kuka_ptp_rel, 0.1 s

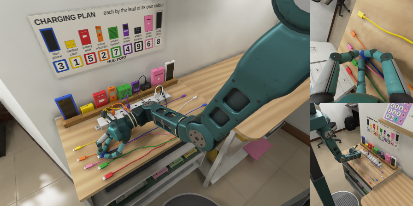R joints -7 8 65 87 -80 73, 405 250 20, 2 69 -72, -1 -72 -69, 15, tips 0 -15 152, 14 8 152, -14 8 152. Torso joints 767. Base. Camera 10 283 592, 61 -42 -67, -55 -83 1

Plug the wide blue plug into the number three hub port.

PTP_REL {A1 0.05, A2 0.10, A3 -0.21, A4 0.00, A5 -0.04, A6 -0.10}
GRIP(12.1)
SET_thumb({thumb_x 0.0, thumb_y 2.6, thumb_z -0.7})
SET_index({index_x -2.6, index_y -1.3, index_z -1.4})
SET_middle({middle_x 3.1, middle_y -1.4, middle_z -0.7})
